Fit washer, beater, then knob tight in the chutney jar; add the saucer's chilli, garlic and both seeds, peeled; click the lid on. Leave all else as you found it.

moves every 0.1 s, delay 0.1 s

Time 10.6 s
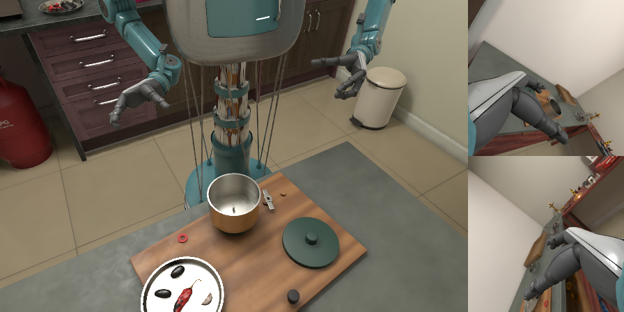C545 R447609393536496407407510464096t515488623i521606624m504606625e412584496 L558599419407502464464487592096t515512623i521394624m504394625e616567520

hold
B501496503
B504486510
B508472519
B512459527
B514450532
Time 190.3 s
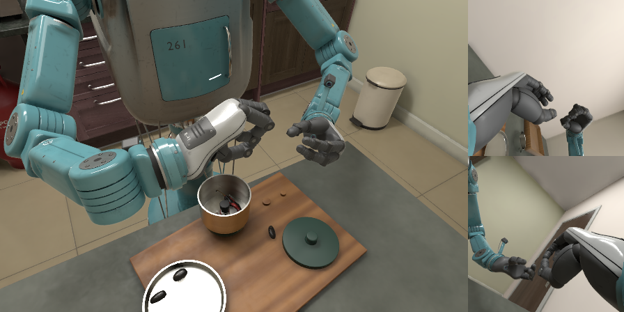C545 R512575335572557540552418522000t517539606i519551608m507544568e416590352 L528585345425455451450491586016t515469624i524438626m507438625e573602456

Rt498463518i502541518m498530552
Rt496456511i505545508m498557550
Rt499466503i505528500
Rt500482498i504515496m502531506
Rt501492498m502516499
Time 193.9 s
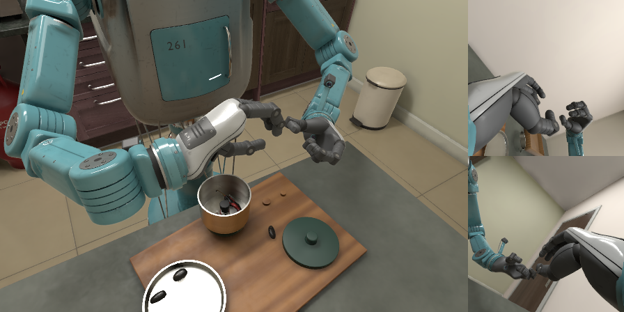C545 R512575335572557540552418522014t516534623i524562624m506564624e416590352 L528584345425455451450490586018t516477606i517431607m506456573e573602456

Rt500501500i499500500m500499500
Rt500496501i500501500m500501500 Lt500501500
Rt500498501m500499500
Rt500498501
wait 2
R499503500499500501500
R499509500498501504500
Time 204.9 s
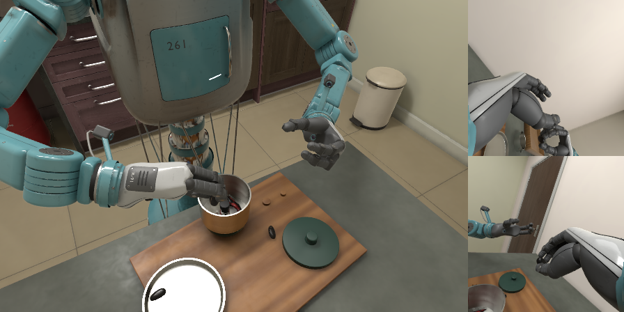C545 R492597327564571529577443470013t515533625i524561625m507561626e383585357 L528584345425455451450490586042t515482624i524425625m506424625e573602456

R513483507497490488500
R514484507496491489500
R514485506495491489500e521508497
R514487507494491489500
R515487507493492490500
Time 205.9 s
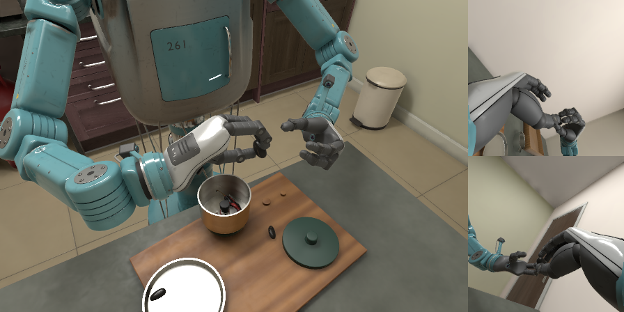C545 R509580336577550540550414511013t515533625i524561625m507561626e408595356 L527584344424455453450493587042t515482624i524425625m506424625e573602455

R513490506493494492500 L491495496495502497500
R507495504496497496500 L494498498
R502498501 L498498499499501499500
R500500500500500500500
hold
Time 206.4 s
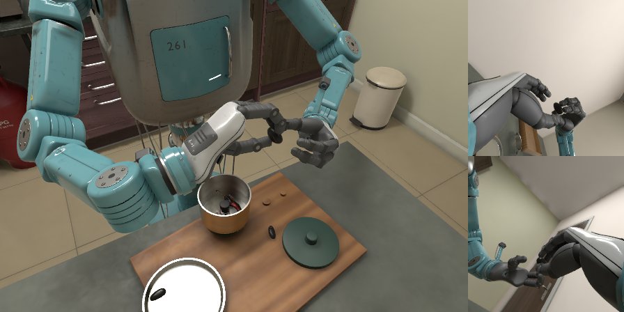C545 R514576338578546542540411521013t515533625i524561625m507561626e418595355 L524582343421455458453500588042t515482624i524425625m506424625e573600451

L499500500
L495497497503499502500
L491494493505498503500
L489493492505497503500
L490493494505498503500
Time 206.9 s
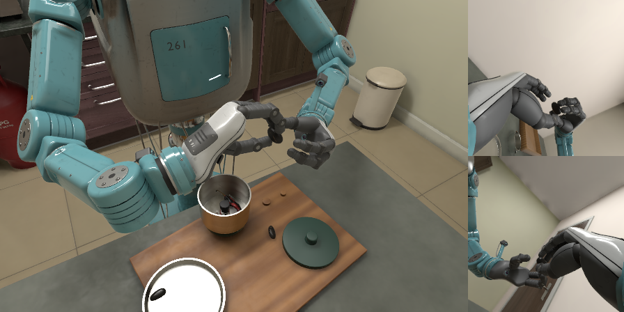C545 R514576338578546542540411521013t515533625i524561625m507561626e418595355 L521580341424455454451495587042t515482624i524425625m506424625e570603451

L492494496
L495496497
L497498498
Rt501505499m499496498
hold
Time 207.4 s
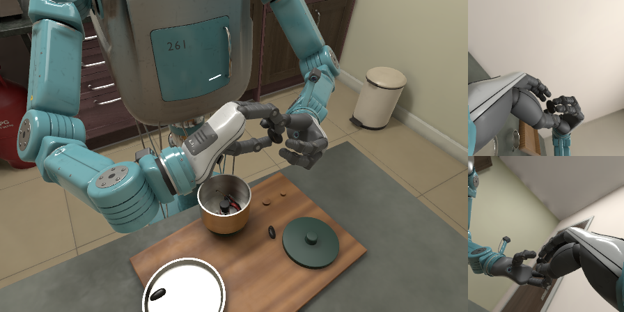C545 R514576338578546542540411521013t515533625i524561625m507561626e418595355 L518578339425455452450490586042t515482624i524425625m506424625e562610451

Lt500497500i500503500m500503500
Lt500495500i500505500m500505500
Li500505500m500505500
Lt500496500i500505500m500505500
Lt500496500i500505500m500505500
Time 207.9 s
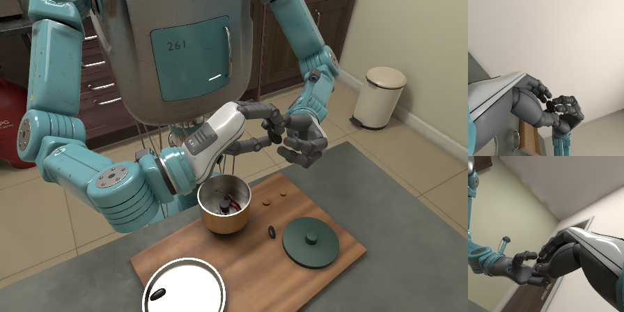C545 R514576338578546542540411521012t516533625i524561625m506560625e418595355 L518578339425455452450491586033t516478624i524429625m506429625e561610451

Lt500496500i500505500m500505500
Lt500496500i500505500m500505500
Lt499501500i500505500m500505500
Li500505500m501500500
Lt500496499i500501499m500501499
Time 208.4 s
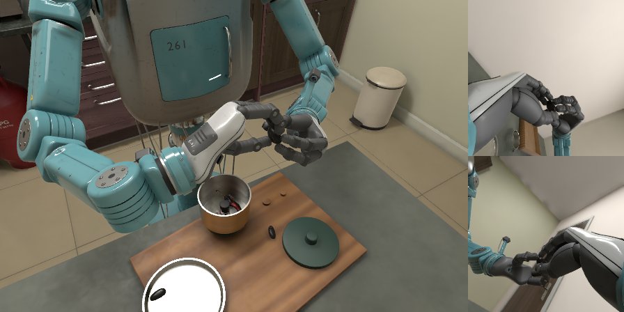C545 R514576338578546542540411521012t516533625i524561625m506560625e418595355 L518578339425455452450491586025t515476625i524436626m506435626e561610451

Rt499505498i499497499 Lt501491498m500502498
Lt501493499m500502499
Li499501500
Lt500496500i499502500
hold
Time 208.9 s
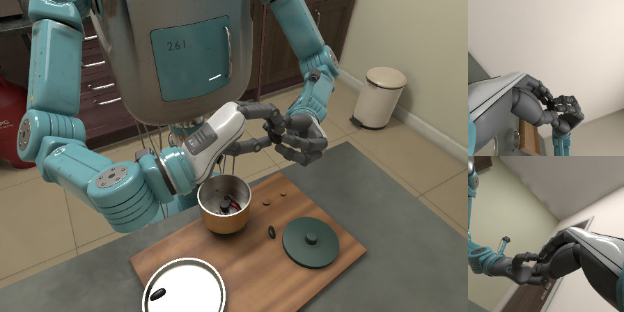C545 R514576338578546542540411521012t516533624i523561625m506560625e418595355 L518578339425455452450491586024t516474624i524435625m506434625e561610451

Lt500496499m500503499
hold
R499500499t499506499m501497499 Lt501495499
R498499499
R498499499
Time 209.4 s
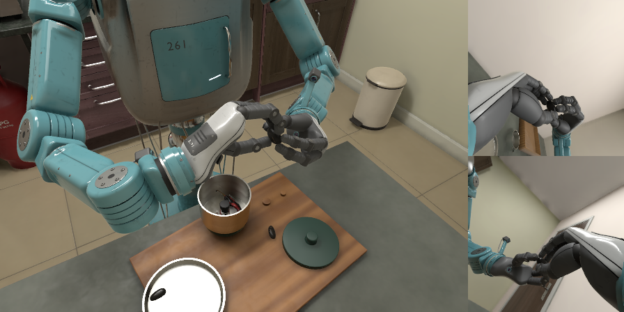C545 R514576338578546542540411521012t515533624i523561625m506560625e417595355 L518578339425455452450491586023t515474624i524436625m506435625e561610451

R498499499 Li500503499
R498499499
hold
Li499502500
hold
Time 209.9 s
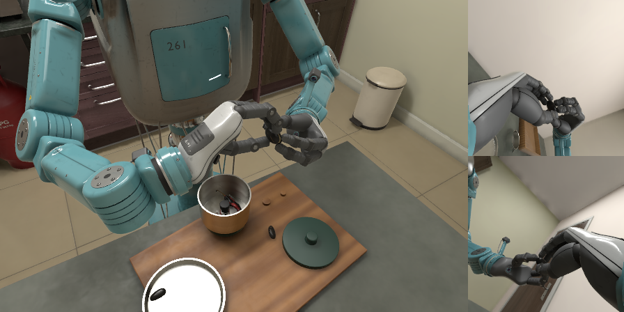C545 R513576337578546542540411521012t515533625i523561625m507561625e417594355 L518578339425455452450491586023t516474625i524436625m506435625e561610451

hold
R501500500
R502501500
R503501499
R502500498
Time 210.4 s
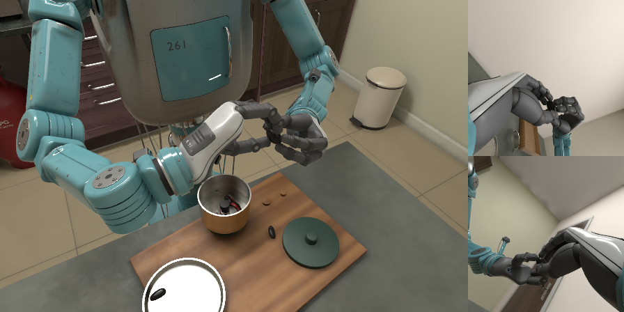C545 R513576337578546542540411521012t515533625i523561625m507561625e417594355 L518578339425455452450491586023t516474624i524436626m506435625e561610451

R501500497
hold
R501500498
R501500499
hold
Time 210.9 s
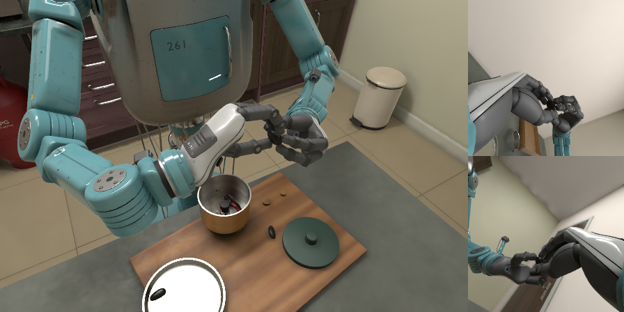C545 R514576337578546542540411521012t515533625i523561625m507561625e418594355 L518578339425455452450490586023t516472624i524436626m506434626e561610451

Lt500496499i500503499
hold
hold
Lt499497499
hold
hold
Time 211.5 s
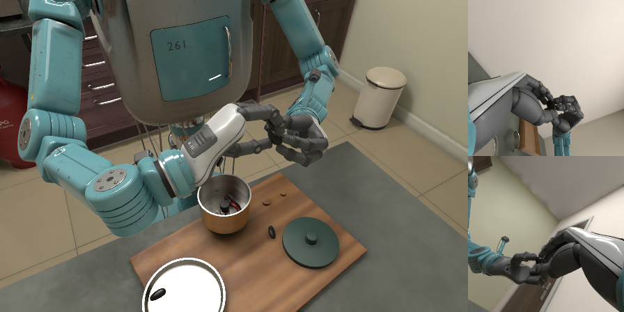C545 R514576337578546542540411521012t515533625i523561625m507561625e418594355 L518578339425455452450490586022t516472624i524436626m506434626e561610451

hold
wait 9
Rt500505499i500499500m499497499
hold
hold
Lt501497500m500504499
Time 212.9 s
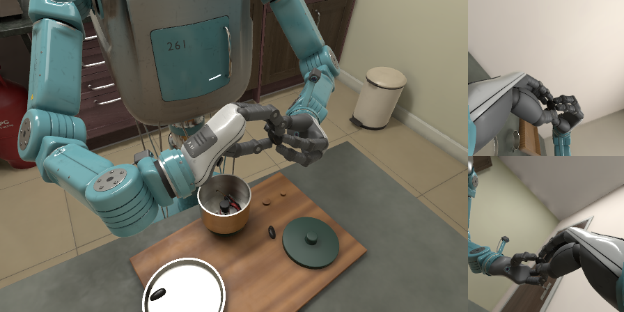C545 R514576337578546542540411521012t516534625i524561625m507561625e418594355 L518578339425455452450490586022t515472624i524436625m506434626e561610451

hold
hold
R499500501499505498500
R498500502499511496500e481512509
R497500503499514496500 L499500501t500497499m500504499
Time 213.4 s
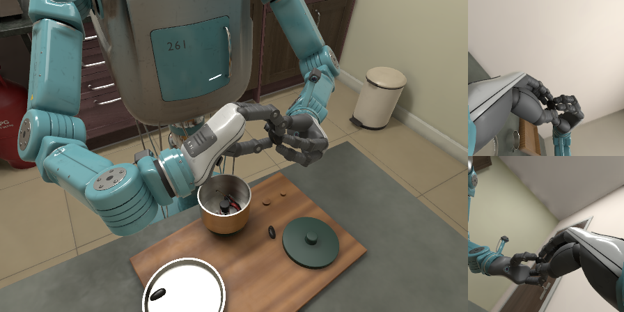C545 R514576337580545540540411521012t516534625i524561625m506561625e417595355 L518578339425455452450490586022t516472624i524436625m506434626e561610451

R498500503498514496500
R499501503498514496500 Lt500496499i499504499m500505499
R499501503498513497500
R498500502499508498500
hold
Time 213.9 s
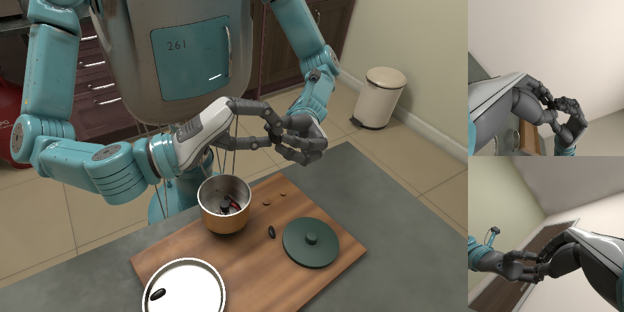C545 R513576337590540516538409514012t516534625i524561625m506561626e407602362 L518578339425455452450490586021t516472624i524437625m506435626e562610451

hold
hold
hold
hold
hold
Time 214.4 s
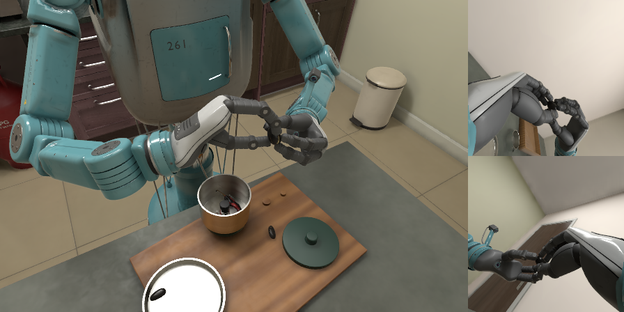C545 R513576337591539514538408513012t516534625i524561625m506561625e406603363 L518578339425455452450491586021t516473624i524437625m506436626e562610451

R500500500i500498499
R499499500
R498499500
R498499501
hold
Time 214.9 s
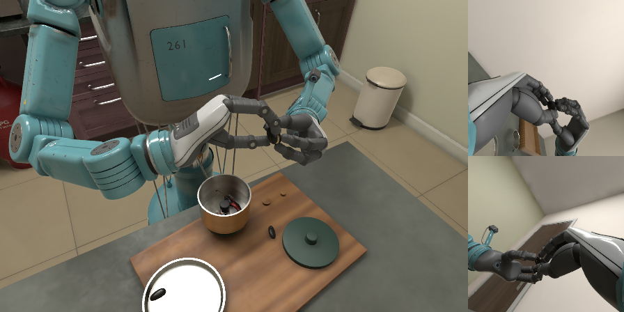C545 R513576337591539514538408513012t515534625i524561625m506561625e406603363 L518578339425455452450491586021t516473624i524437625m506436626e562610451

hold
hold
R497498498t499504499
R493495496 Lt499496500i500502500m500502499
R490492495
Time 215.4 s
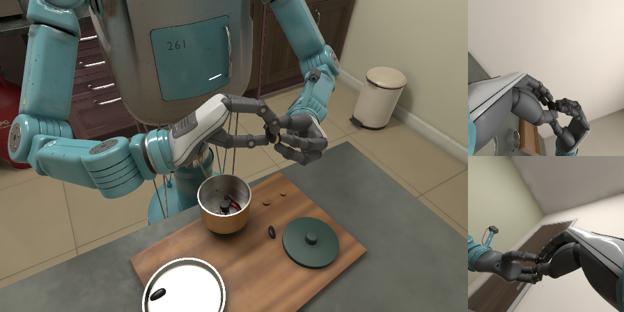C545 R512575337591539514538408513012t515534625i524561625m506561625e405603363 L518578339425455452450491586020t516473624i524437625m506436626e562610451

R489489494 Lt499496499
R486483492
R483480491 L499500500
R484482492e489489493 L496503502
R488486494e491491495 L492507504499500499500
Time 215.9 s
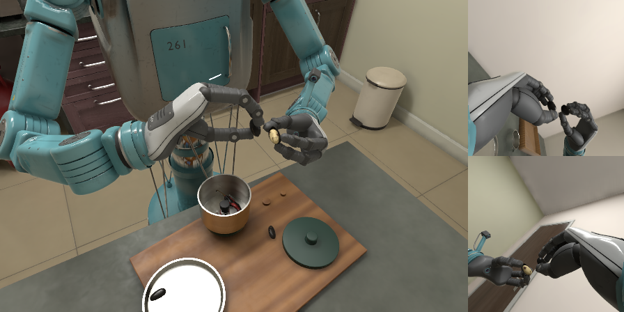C545 R505568334591539514538408513012t515534625i524561625m506561625e401599360 L518578339425455452450491586021t515473624i524437626m506436626e561610451

R494492497e496495497 L486512507499500498500
L481517509499501497500
L475522513498502497500
R500501499 L471526515498502496500
L469529515498501496500
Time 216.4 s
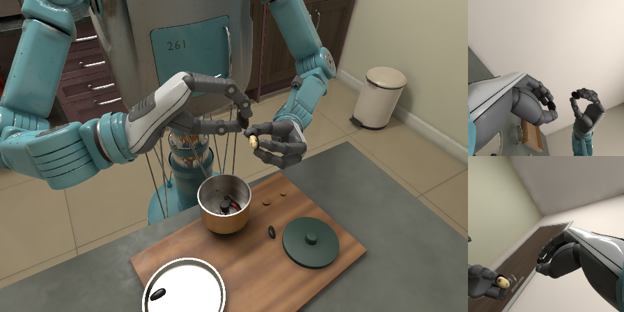C545 R502564332591539514538408513012t515534625i524561625m506561625e399597359 L509586344423457454451494587021t515473624i524437626m506436626e559612453

R500500500 L470529514498501497500
L476527512498501498500
L483526509499501498500
L489527506501501496500
L492528504504500493500
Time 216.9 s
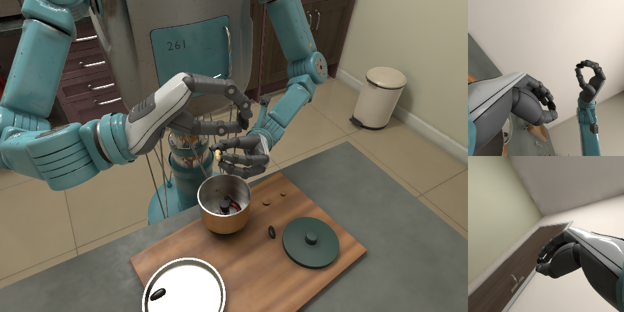C545 R502564332591539514538408513012t515534625i524561625m506561625e399597359 L495601351420459456452500588021t515473624i524437626m506436626e554616455

L496528503506500488500
L500527501508500485500
L502524500508500485500
L500520500508500486500
L499516500508500485500
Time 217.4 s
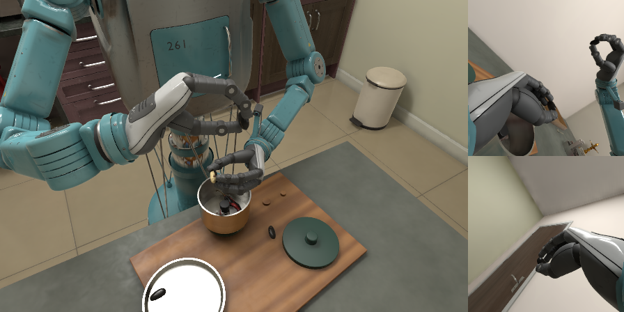C545 R502564332591539514538408513012t515534625i524561625m506561625e399597359 L493616352414482453452500588021t515473624i524437626m506436626e554617458

Rt501504499i499499500 L499512500508501485500
L500511500509500484500
L500510500509500484500
L500510500509500484500
L500508500509500484500
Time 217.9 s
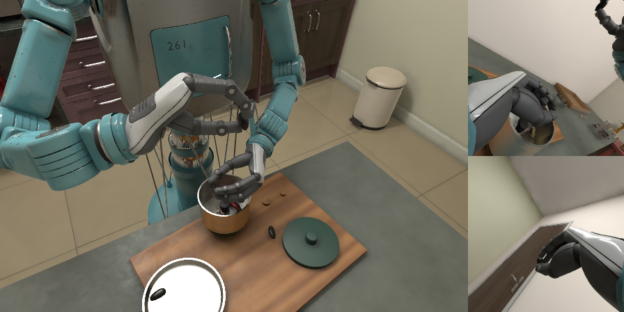C545 R502564332591539514538408513012t516534625i523561625m506561625e399597359 L493625352413515453453500588021t515473624i524437626m506436626e542623465

L500506500509500484500
L499504499509500484500
L498503499509500484500e497499489
L499503499508500484500e506496486
L499503499508500484500e510494483
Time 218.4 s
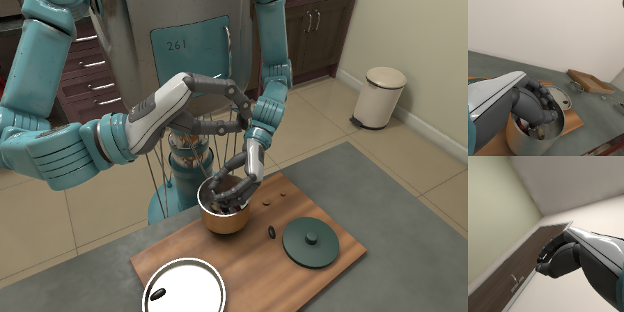C545 R502564332591539514538408513012t516534625i523561625m506561625e399597359 L493629352422547459453500588021t515473624i524437626m506436626e534624463

L498503499509500484500e511493480
L498502499509500484500e511492477
L499501499509500484500
L499499499509500484500
Rt499504498m500498499 L498498499508500484500
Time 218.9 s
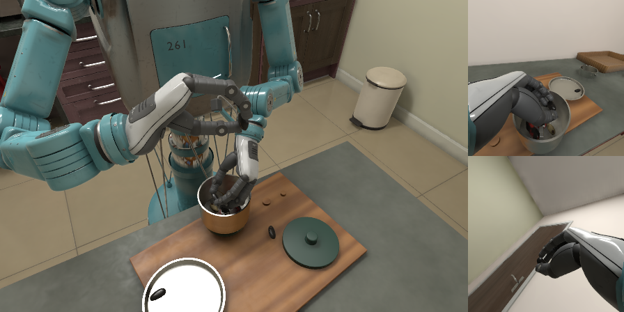C545 R502564332591539514538408513012t516534625i523561625m506561625e399597359 L493632352441574468452500588021t515473624i524437626m506436626e539621452

L498498499508500484500
L499499500509501484500
L499499499509501484500
L498499499509500485500e494488475
L498498499508500487500
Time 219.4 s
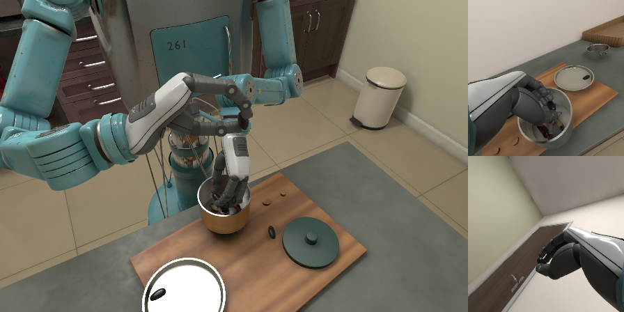C545 R502564332591539514538408513013t515534624i523561625m506561625e399597359 L493632352466592482453500588021t515473624i524437626m506436626e535616439

L499499499506500489500e499488481
L499500500503500493500
hold
hold
hold
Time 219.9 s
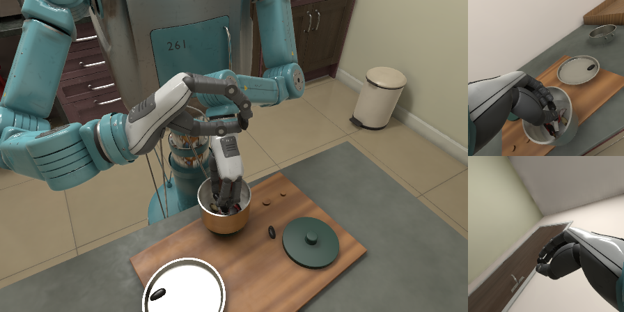C545 R502564332591539514538408513013t515534624i523561625m506561625e399597359 L493631352482598490452500588021t515473624i524437626m506436626e534612432

L500492499e506493493
L499484496500502500500e511487486
L498482488499506498500e509484483
L495485481498510496500e508481481
L493491474496513496500e509478480
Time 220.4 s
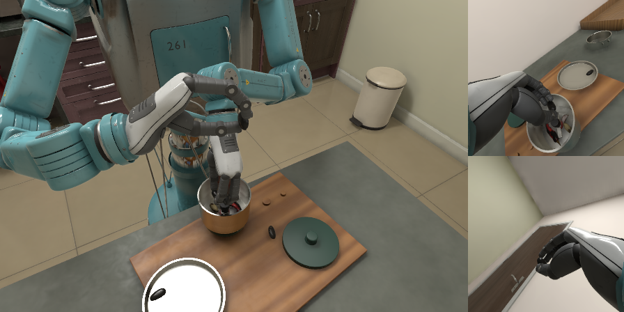C545 R502564332591539514538408513013t515534624i523561625m506561625e399597359 L493626349483598490458502591021t515473624i524437626m506436626e537607427

L493497470496515495500e510476481
L493501468496517495500e510473480
L492504468495517495500e509471480
L492508468495516495500e505472482
L493512469496516495500e499474483
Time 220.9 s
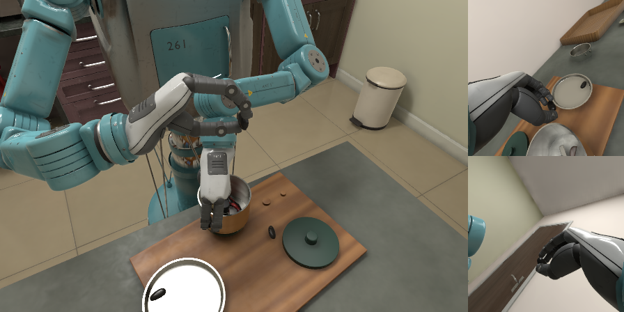C545 R502564332591539514538408513013t515534624i523561625m506561625e399597359 L489625332490599486486512598021t515473624i524437626m506436626e542593416

L493518471496516496500e495477485
L493523472496515496500e489481487
L494529472496514496500e478490489
L494533473496514496500e467498492
L495533480496511497500e466503496
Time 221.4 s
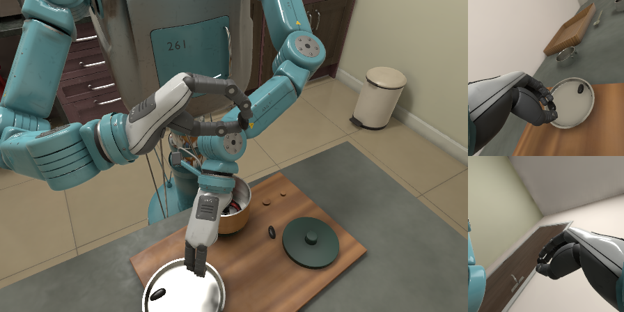C545 R502564332591539514538408513013t515534624i523561625m506561625e399597359 L485637316494598482515518597021t515473624i524437626m506436626e536582407

L497530488497506498500
L498524495
L499517499t500497499m500502499
L500510501t500499500i500501500m500501500
Lt500501500i500499500m500499500
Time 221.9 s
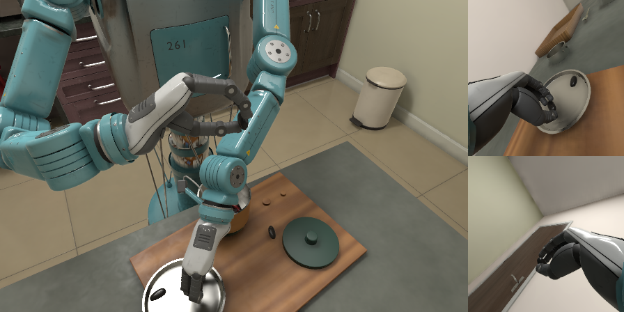C545 R502564332591539514538408513013t515534624i523561625m506561625e399597359 L484650312495598480523521595021t515473624i524437626m506436625e521584407

L500501500i500498500m500498500
Lt500503500i500498500m500498500
Lt500504500i500497500m500497500
Lt500506500i500494500m500495500
Lt500507501
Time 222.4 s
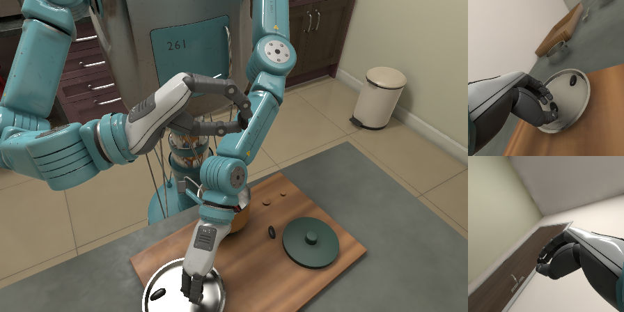C545 R502564332591539514538408513013t515534624i523561625m506561625e399597359 L484650312495598480523521595025t515474624i524434626m506433626e521585407

hold
Lt500506501i500499500
hold
Lt500505500
Lt500505500
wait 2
L501493501
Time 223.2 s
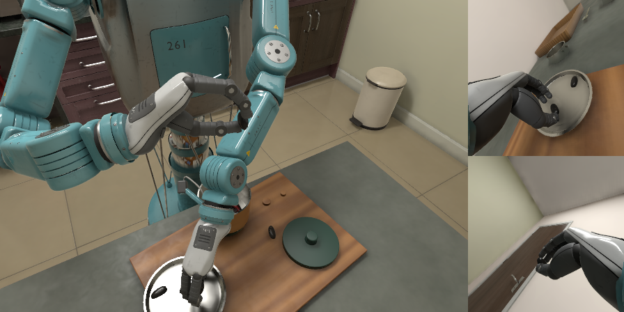C545 R502564332591539514538408513013t515534624i523561625m506561625e399597359 L484650312495598480523521595034t515479624i524429626m506430626e521584407

L504483503501500500500t500505501
L513472509502497500500t500500501
L522467517503494500500t500497500i499499500m500498500
L530465523504492500500
L534466526505491500500i500498500m500498500e549486510
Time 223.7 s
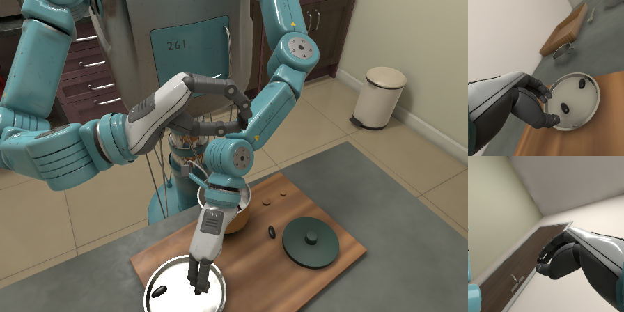C545 R502564332591539514538408513013t515534624i523561625m506561625e399597359 L489639316496598482519518596037t515481625i524429626m506429626e535583407

L536470528506491500500
L537475529506491500500t500501500i500498500m500498500
L536484528506491500500
L534493526506491499500t500502500i500498500
L532507525506491499500e523499516
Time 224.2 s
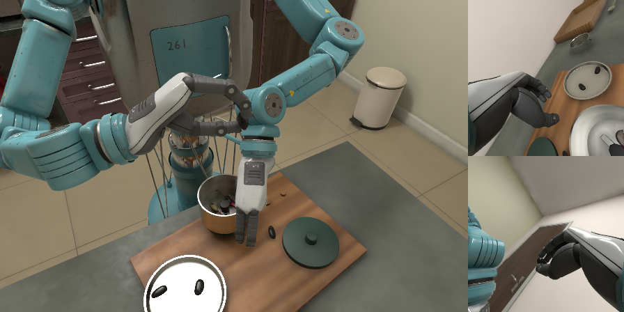C545 R502564332591539514538408513013t515534624i523561625m506561625e399597359 L509625331499600490502510599038t515480624i524427626m506426626e559577415

L530519524506492500500m500499500
L526531520505493500500t500501500
L520537515503495500500
L513532510502497500500
L508521506501498500500
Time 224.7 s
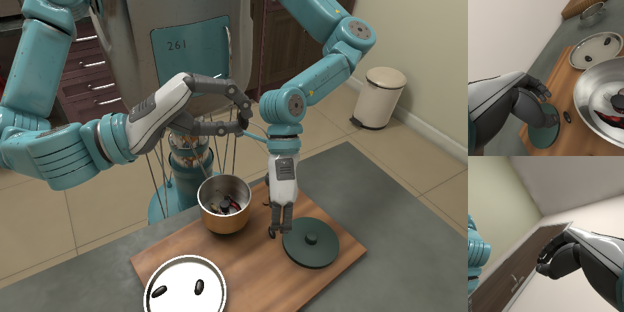C545 R502564332591539514538408513013t515534624i523561625m506561625e399597359 L523636342500600499489501599041t515481624i524425626m506425626e567582424

L504511503
hold
hold
hold
L496506499499501499500
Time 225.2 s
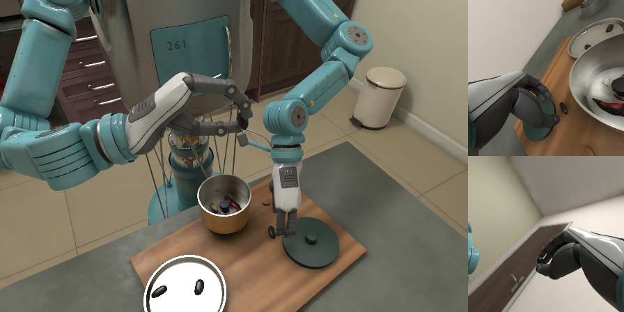C545 R502564332591539514538408513013t515534624i523561625m506561625e399597359 L526642344500600500487500599041t515481624i524425626m506425626e568585426

L493513499497501499500
L492519500497501500500e494509501
L494520500497501500500
L496517500
L498512500
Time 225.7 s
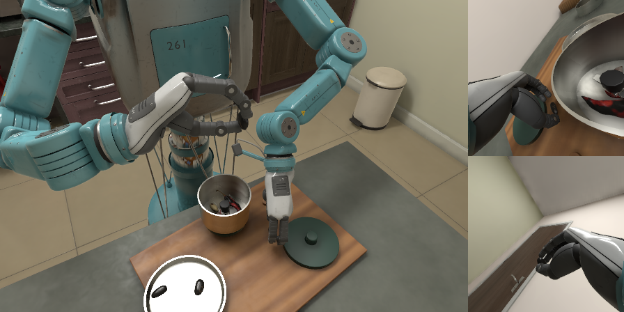C545 R502564332591539514538408513013t515534624i523561625m506561625e399596359 L522650344500600495489505599041t515481624i524425626m507425626e565588426

L500506500
hold
hold
L501502500502500500500
L502501500505500500500t500497500i500505499m500504499
Lt500495500i500507499m500506499
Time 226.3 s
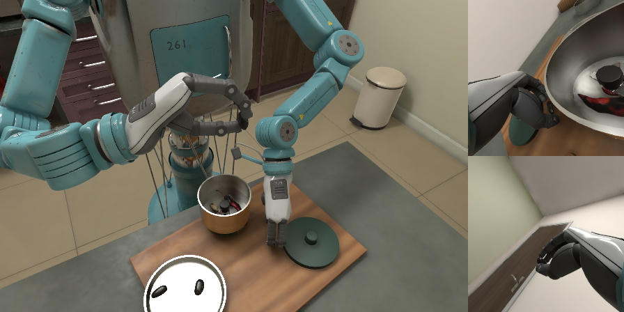C545 R502564332591539514538408513013t515534624i523561625m506561625e399597359 L522652343500600496489504599041t515481624i524425626m506425626e564589426

Lt500495500
Lt500495500i500504500m500505500
L500500500t500496500i500504500m500504500
Lt500496500i500504500m500504500
Lt500495500i500504500m500504500
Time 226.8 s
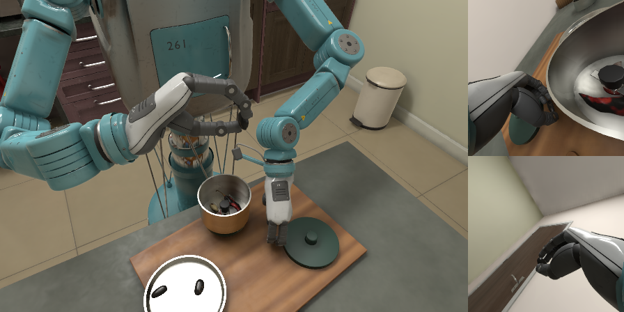C545 R502564332591539514538408513013t515534624i523561625m506561625e399597359 L523652344500600499489501599028t515476624i524433625m506433625e564589426

Lt500500499i500499500m500504500
Lt500498499i499500500m500501500
Lt500494498i499503499m500501499
Lt500495499i500502499
Li500502500
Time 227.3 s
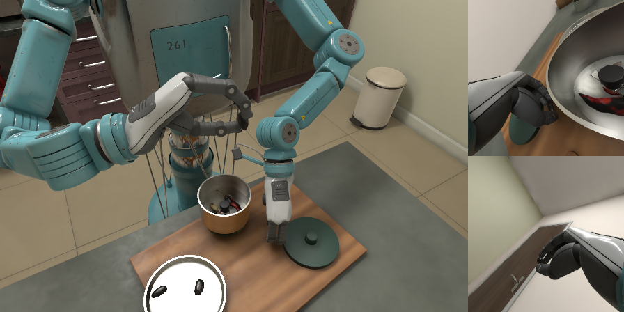C545 R502564332591539514538408513013t515534624i523561625m506561625e399597359 L523652344500600499489501599025t515475624i524434625m506435625e564589426

hold
hold
hold
L500499500
L500497500
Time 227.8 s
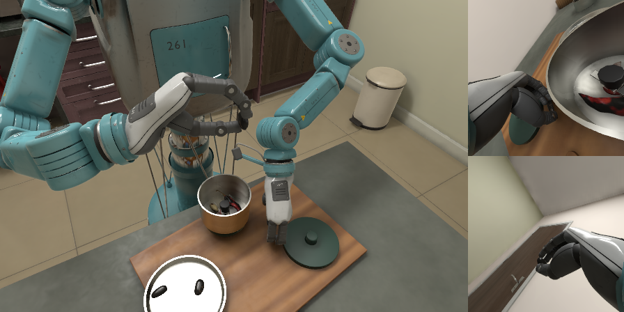C545 R502564332591539514538408513013t515534624i523561625m506561625e399597359 L523652344500600499489501599024t515474624i524434626m506435625e564589426

L500493500
L500491500
hold
L500498500
hold
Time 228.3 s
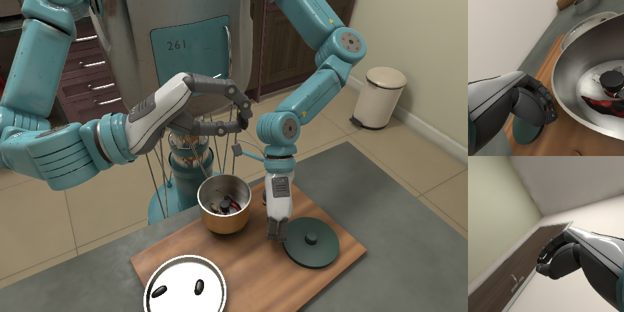C545 R502564332591539514538408513013t515534624i523561625m506561625e399597359 L523649344500600499489501599023t515473624i524435626m506435625e565588425

hold
L500495500
L500489500t501496500
L500484500i499502499
L500482500
L500483500t500496500i500502500m500502500e505489497
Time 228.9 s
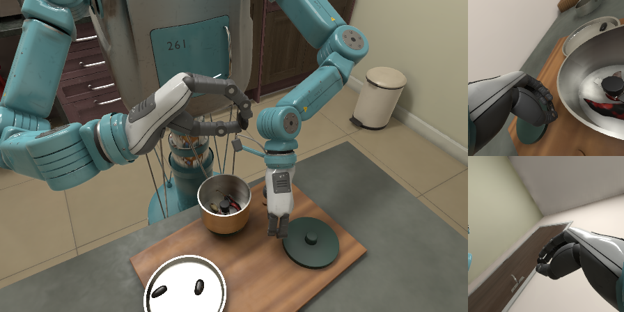C545 R502564332591539514538408513013t515534624i523561625m506561625e399597359 L523645344500600499489501599021t515472624i524435625m506435625e566586425

L500487500i500501500
L500492500t499498501i501503501m500503501
Lt500497500i500504500m500504500
Lt500496500i500504500m500504500
Lt500495500i500506500m500505500
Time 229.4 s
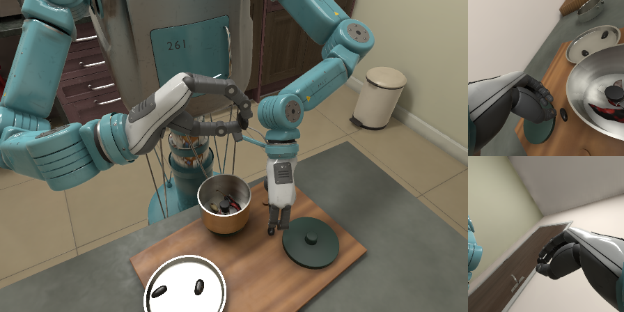C545 R502564332591539514538408513013t515534624i523561625m506561625e399597359 L523639344500600499489501599014t515468625i524439626m506439625e567583424

Lm500504500
Lt500496500i500505500m500504500
Lt500495500i500506500m500505500
Lt500495500
Lt500495500m500504500
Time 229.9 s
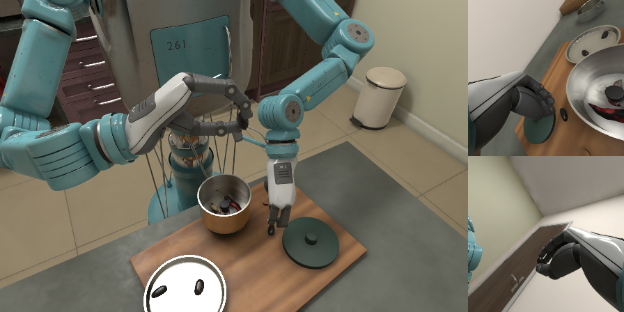C545 R502564332591539514538408513013t515534624i523561625m506561625e399597359 L523639344500600499489501599001t515461624i524446626m506445625e567583424

Lt500496498i499504498m500502499
Lt500495498m500502499
Li499503499
hold
hold
L500501500500506500500t500497499i500502499
